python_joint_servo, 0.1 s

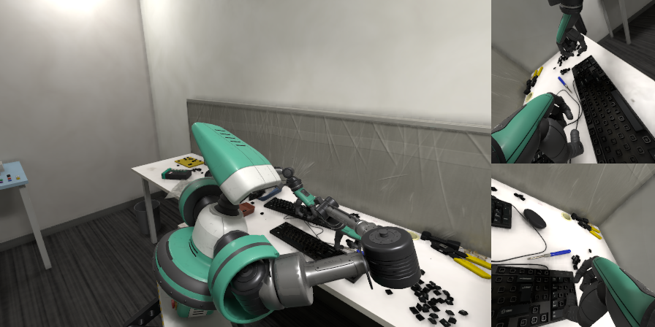R joints 133 33 -110 114 68 -79 99, 555 -59 88, 1 1 -100, 97 -24 1, 10, tips 17 29 107, 18 65 108, 6 43 74, -10 40 66, -21 39 60. L joints 111 66 -89 106 108 -59 -28, 550 189 85, 0 0 -100, -45 89 0, 10, tips 18 -30 106, 18 -65 107, 6 -44 74, -10 -40 66, -21 -39 59. Torso joints 107. Base. Camera -92 -635 702, 37 87 -33, 92 -40 -1
right.servo_j([2.313, 0.569, -1.912, 1.996, 1.182, -1.378, 1.721])
right.gripper.move(0.010)
right.move_thumb(0.017, 0.029, 0.107)
right.move_index(0.018, 0.065, 0.108)
right.move_middle(0.006, 0.043, 0.074)
right.move_ring(-0.010, 0.040, 0.066)
right.move_little(-0.021, 0.039, 0.060)
left.servo_j([1.937, 1.159, -1.546, 1.851, 1.893, -1.036, -0.487])
left.gripper.move(0.010)
left.move_thumb(0.018, -0.030, 0.106)
left.move_index(0.018, -0.065, 0.107)
left.move_middle(0.006, -0.044, 0.074)
left.move_ring(-0.010, -0.040, 0.066)
left.move_little(-0.021, -0.039, 0.059)
torso.move(0.107)
base.move(0.000, 0.000, 0.000)

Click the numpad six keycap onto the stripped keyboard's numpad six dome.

right.servo_j([2.314, 0.567, -1.912, 1.995, 1.182, -1.379, 1.722])
left.servo_j([1.936, 1.161, -1.546, 1.851, 1.894, -1.035, -0.488])
left.move_index(0.017, -0.064, 0.108)
left.move_ring(-0.010, -0.040, 0.065)
base.move(-0.024, 0.037, 0.008)
